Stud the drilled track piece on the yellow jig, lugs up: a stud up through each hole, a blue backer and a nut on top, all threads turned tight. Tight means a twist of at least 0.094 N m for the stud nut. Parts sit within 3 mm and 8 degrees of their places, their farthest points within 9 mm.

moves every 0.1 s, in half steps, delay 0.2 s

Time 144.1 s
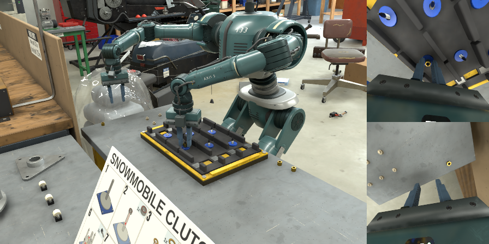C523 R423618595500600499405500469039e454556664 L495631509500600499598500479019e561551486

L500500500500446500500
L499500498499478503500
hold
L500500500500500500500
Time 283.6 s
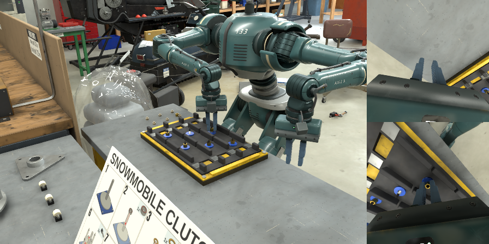C523 R520631538500600499600499493012e476562598 L571618451499600499410500544021e634564492

R500500500500608500500e500498500
R500500500500614500500
R500500500500614500500
R500500500500614500500e500498500
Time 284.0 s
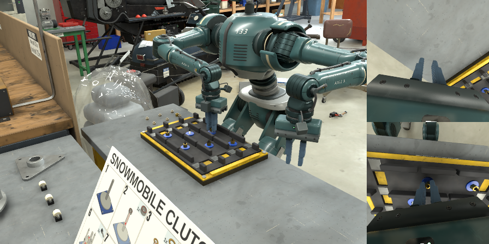C523 R520631538500600499570499429012e476563598 L571618451499600499410500544021e634564492

R500500500501616497500
R500500500502616499500
R500500500500614500500e500496500
R500500500500614500500
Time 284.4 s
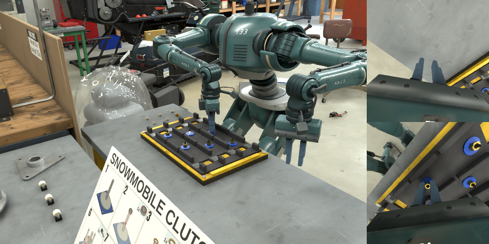C523 R520631538501600499494499400012e476563598 L571618451499600499410500544021e634564492

R500500500500614500500
R500500500500616500500e500498500
R500500500500616500500
R500500500499616498500
